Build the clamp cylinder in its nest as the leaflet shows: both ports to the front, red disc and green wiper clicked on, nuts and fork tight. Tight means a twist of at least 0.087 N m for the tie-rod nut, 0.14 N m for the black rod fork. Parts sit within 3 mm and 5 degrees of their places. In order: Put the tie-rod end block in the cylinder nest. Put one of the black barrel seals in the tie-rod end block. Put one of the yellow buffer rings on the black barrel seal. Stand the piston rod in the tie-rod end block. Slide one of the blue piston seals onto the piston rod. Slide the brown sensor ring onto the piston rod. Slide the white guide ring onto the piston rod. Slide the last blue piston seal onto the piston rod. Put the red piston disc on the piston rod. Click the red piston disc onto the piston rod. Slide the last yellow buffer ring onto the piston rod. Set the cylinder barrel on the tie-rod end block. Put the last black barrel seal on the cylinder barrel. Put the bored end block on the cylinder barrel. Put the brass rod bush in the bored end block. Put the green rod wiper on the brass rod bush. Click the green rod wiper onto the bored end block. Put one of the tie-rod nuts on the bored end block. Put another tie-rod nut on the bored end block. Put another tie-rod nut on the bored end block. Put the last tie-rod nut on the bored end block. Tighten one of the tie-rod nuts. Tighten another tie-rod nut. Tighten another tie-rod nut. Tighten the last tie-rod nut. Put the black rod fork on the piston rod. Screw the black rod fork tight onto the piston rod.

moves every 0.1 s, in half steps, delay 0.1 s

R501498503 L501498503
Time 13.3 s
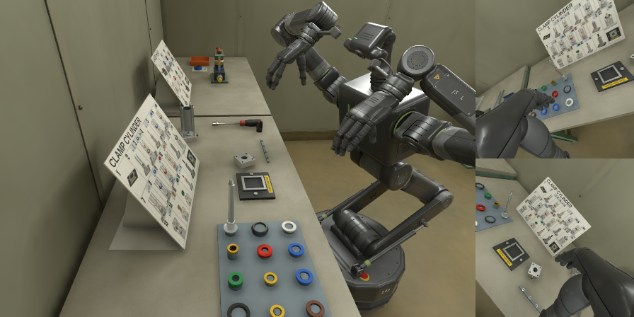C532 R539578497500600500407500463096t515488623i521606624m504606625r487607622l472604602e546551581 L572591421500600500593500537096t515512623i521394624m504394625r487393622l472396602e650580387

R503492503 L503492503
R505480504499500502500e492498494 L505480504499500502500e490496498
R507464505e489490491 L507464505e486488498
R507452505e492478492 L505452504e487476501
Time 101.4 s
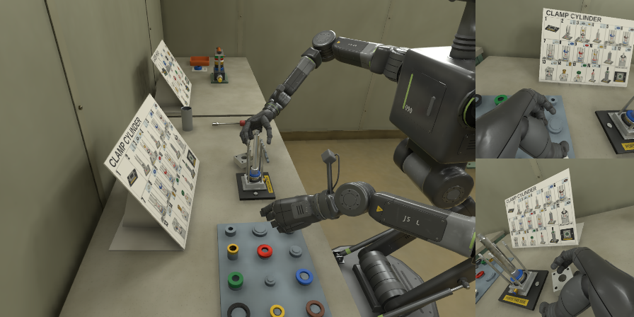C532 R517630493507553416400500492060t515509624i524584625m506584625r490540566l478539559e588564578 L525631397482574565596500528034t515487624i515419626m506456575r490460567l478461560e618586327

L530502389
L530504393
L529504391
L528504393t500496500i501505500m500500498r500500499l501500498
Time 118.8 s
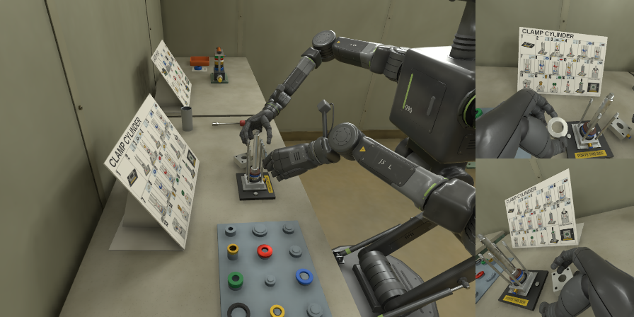C532 R517630493507553416400500492060t515509624i524584625m506584625r490540566l478539559e588564578 L523610427482574564596500527022t515480624i515430625m507457569r491459561l479460555e600580335

L471418573500500500500
L468434580
L466450585
L467486577e446492570
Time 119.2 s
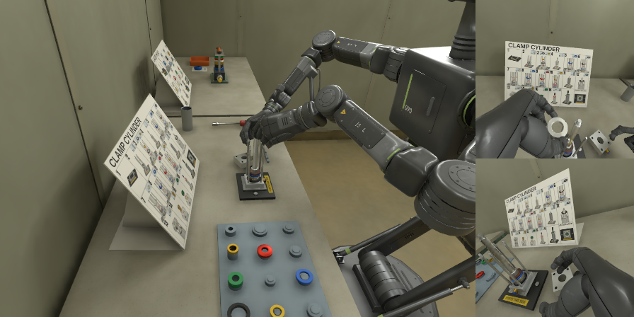C532 R517630493507553416400500492060t515509624i524584625m506584625r490540566l478539559e588564578 L516595443482574564596500527022t515480624i515430625m507457569r491459561l479460555e586575347

L473514563e460500557
L488522534500498500500e480508533
hold
hold
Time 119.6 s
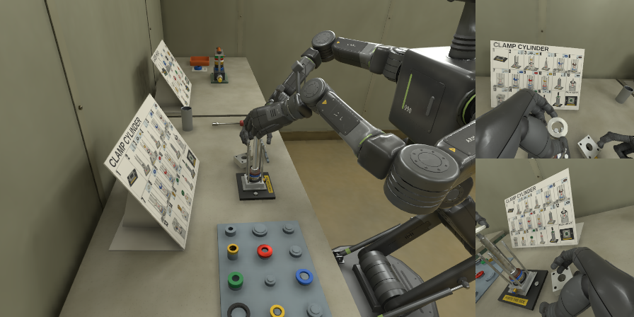C532 R517630493507553416400500492060t515509624i524584625m506584625r490540566l478539559e588564578 L511597454482575564596499528022t515480624i515430625m507457569r491459561l479460555e577574358

hold
hold
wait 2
L502498496
hold
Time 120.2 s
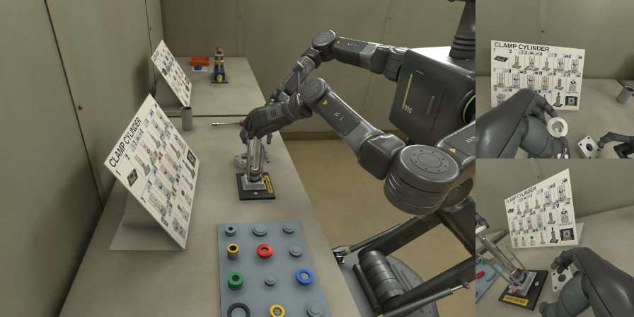C532 R517630493507553416400500492060t515509624i524584625m506584625r490540566l478539559e588564578 L512597454482575564596499528022t515480624i515430625m507457569r491459561l479460555e577575358

hold
hold
L505514498
L507534499
L505560498
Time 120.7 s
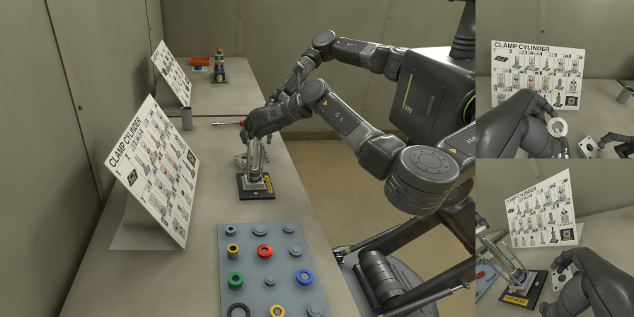C532 R517630493507553416400500492060t515509624i524584625m506584625r490540566l478539559e588564578 L512598453482575564596499528022t515480624i515430625m507457569r491459561l479460555e577575358

L503576499
L503590499e513550501
L503594499e514550502
L503594499e514548504
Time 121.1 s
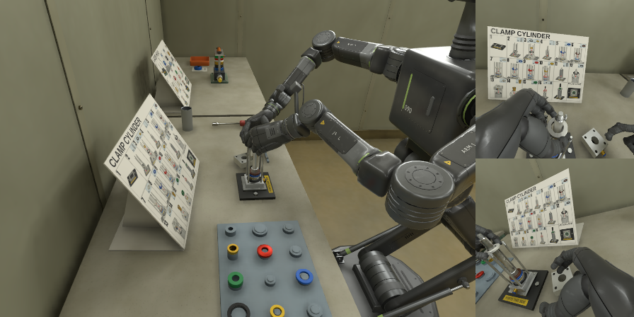C532 R517630493507553416400500492060t515509624i524584625m506584625r490540566l478539559e588564578 L512613453482575564596499528022t515480624i515430625m507457569r491459561l479460555e579584358

L503590499
L503558499
hold
L502498496501500503500
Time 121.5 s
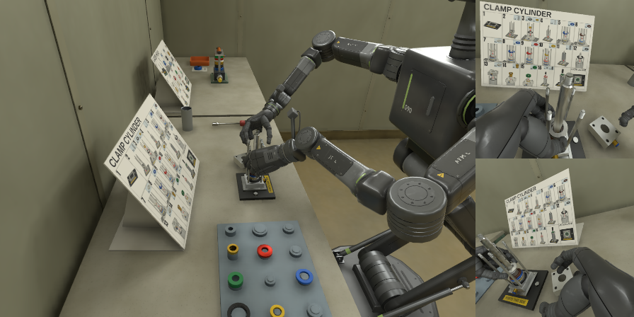C532 R517630493507553416400500492060t515509624i524584625m506584625r490540566l478539559e588564578 L512630453482575564596499528022t515480624i515430625m507457569r491459561l479460555e582593359

hold
hold
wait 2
L501502498
L499506497498500499500
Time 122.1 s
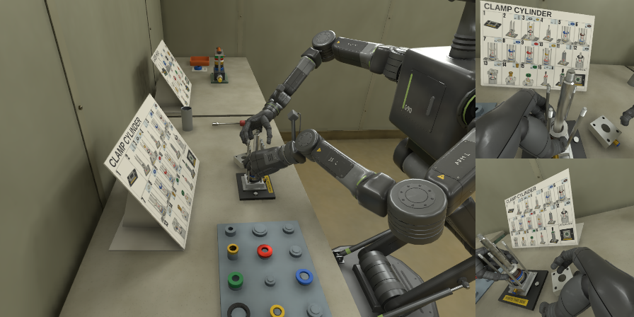C532 R517630493507553416400500492060t515509624i524584625m506584625r490540566l478539559e588564578 L512630453481574564596500528022t515480624i515430625m507457569r491459561l479460555e582593359

L501508498
L501504498
L503504499
L501504498
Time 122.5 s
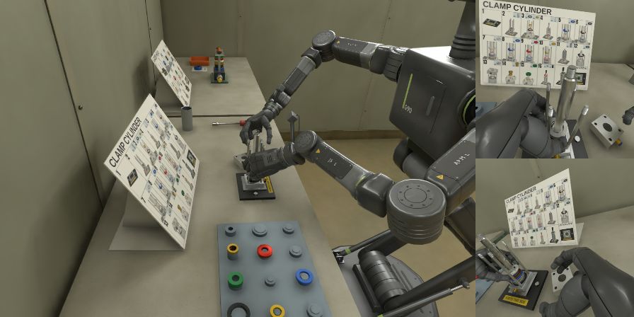C532 R517630493507553416400500492060t515509624i524584625m506584625r490540566l478539559e588564578 L512632453482575564596500528022t515480624i515430625m507457569r491459561l479460555e582594359

hold
hold
hold
L501506498
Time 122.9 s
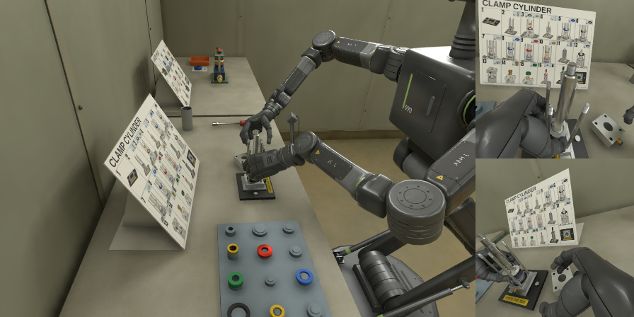C532 R517630493507553416400500492060t515509624i524584625m506584625r490540566l478539559e588564578 L512633453482575564596500528022t515480624i515430625m507457569r491459561l479460555e582594360

L502512496502502501500t500497500i500503500
L502510496t500499500i500501500
Lt500501500i500499500
Lt500501500
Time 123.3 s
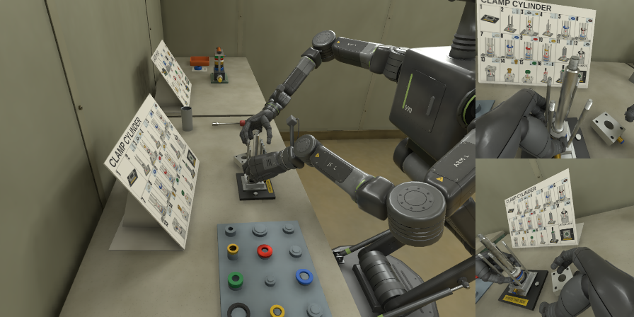C532 R517630493507553416400500492060t515509624i524584625m506584625r490540566l478539559e588564578 L512635453482574565596500527022t515480624i515430626m507457568r491459561l479460555e583595359

Lt500502500i500498500
Lt500502500i500497500
Lt500506500i500492500m500500501r500500501l500500501
Lt500508500i500490500m500500503r500500502l500500502
Lt500505500m500500504l500501503
